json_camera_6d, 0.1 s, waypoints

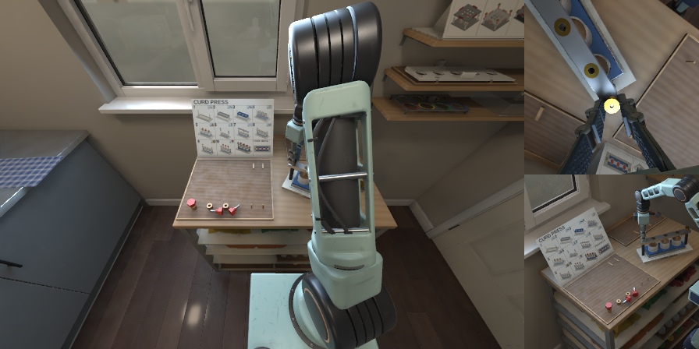R 140 -68 754, 1 65 76, -69 56 -47, 24. Base. Camera 1562, 0 -65 -76
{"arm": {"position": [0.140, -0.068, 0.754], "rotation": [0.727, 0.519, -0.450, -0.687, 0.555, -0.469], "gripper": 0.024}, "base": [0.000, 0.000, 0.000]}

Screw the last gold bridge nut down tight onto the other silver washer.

{"arm": {"position": [0.139, -0.068, 0.754], "rotation": [0.731, 0.516, -0.447, -0.682, 0.559, -0.471], "gripper": 0.016}, "base": [0.001, 0.000, -0.001]}
